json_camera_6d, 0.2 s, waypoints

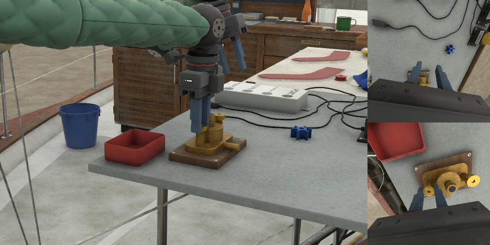R 34 5 1160, -2 96 30, 47 -25 84, 26. L 124 -136 1356, 31 94 13, 81 -19 -56, 36. Camera 424, 2 -96 -29
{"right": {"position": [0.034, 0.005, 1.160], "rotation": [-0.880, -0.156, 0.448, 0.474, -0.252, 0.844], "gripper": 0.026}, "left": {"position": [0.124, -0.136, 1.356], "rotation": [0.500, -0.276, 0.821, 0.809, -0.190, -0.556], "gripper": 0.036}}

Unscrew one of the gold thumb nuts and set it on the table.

{"right": {"position": [0.034, 0.005, 1.159], "rotation": [-1.000, -0.018, -0.013, -0.008, -0.293, 0.956], "gripper": 0.000}, "left": {"position": [0.124, -0.137, 1.356], "rotation": [0.500, -0.276, 0.821, 0.809, -0.189, -0.556], "gripper": 0.036}}
